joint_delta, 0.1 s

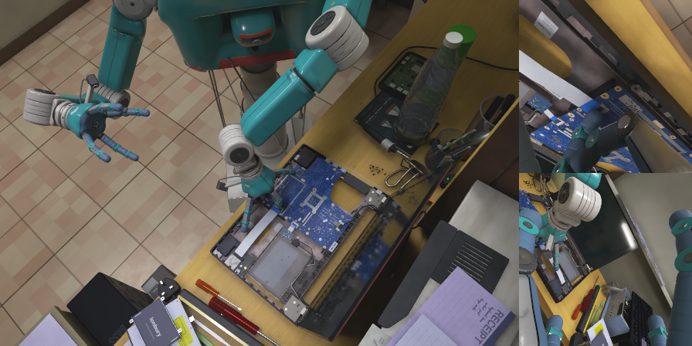R joints 19 32 28 118 104 -80 41, 432 -288 260, 43 90 -7, 88 -41 24, 126, tips 0 -73 123, 72 0 123, 0 72 123, -72 0 123. L joints 107 5 -112 62 -81 69 -58, 525 -7 22, 26 26 -93, -65 -66 -37, 0, tips 0 -23 85, 99 0 106, 0 -13 123, -95 0 108. Torso joints 346. Camera 891 16 870, -47 -5 -88, 9 99 -10

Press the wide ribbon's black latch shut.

R501500499498500500500500 L491497498494500496496501t500500499i501500499m500500502r500500500
